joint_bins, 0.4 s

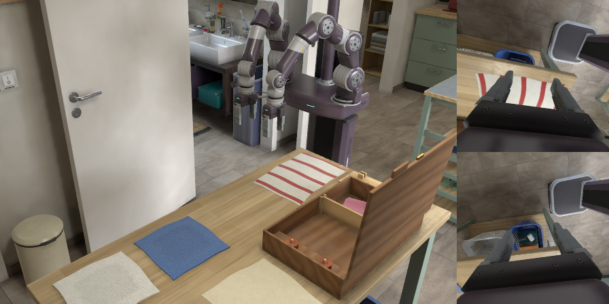R joints -17 21 18 105 0 35 -73, 415 -83 135, 1 0 -100, -100 0 -1, 81. L joints -17 12 36 93 -1 38 108, 417 77 130, 1 1 -100, -100 0 -1, 78. Torso joints 763. Base. Camera 1748 1168 953, -62 -63 -47, -71 70 0

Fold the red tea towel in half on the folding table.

129 127 128 129 129 127 126 220 127 128 128 128 127 128 130 212 128 133 215 128
